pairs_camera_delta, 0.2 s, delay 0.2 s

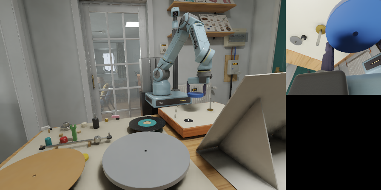R 323 -9 703, 5 98 19, -86 -5 51, 71. Base. Camera 287, -5 -98 -19

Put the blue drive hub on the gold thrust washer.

position x=+72 y=-15 z=-13 rotation rx=-0.1 ry=+1.5 rz=+0.1 grip=-6
